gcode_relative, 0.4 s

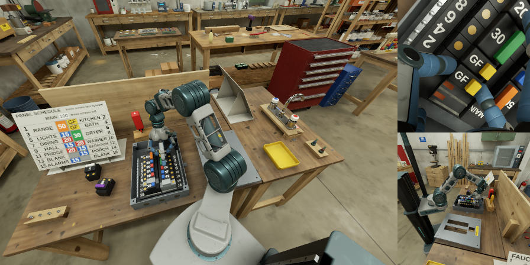R 498 -88 84, -24 19 -95, 48 88 5, 37, tips 0 -25 153, 97 0 156, 0 31 158, -97 0 156. Base. Head -43 46. Camera 0 107 749, 51 -48 -72, -68 -73 0

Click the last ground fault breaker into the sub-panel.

G91 G1 X0.6 Y-0.6 Z1.5 A0.0 B0.0 C0.0 S21.9
